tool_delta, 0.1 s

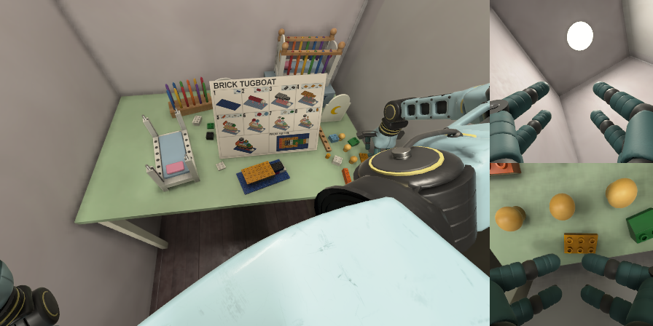R 503 604 430, 16 99 -2, 9 0 100, 18, tips 19 -17 109, 19 17 109, -19 17 109, -19 -17 109. L -315 169 9, 15 -95 27, 81 27 52, 46, tips 19 31 131, 19 -32 131, -19 -31 131, -19 31 131. Base. Head -34 57. Camera 659, 0 84 54, 100 0 0

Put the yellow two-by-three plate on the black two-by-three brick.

R484506522499498502501t500500500i500500500m500500500r500500500 L500500500500500500501t500501499i500500500m500500500r500500500 B500500500
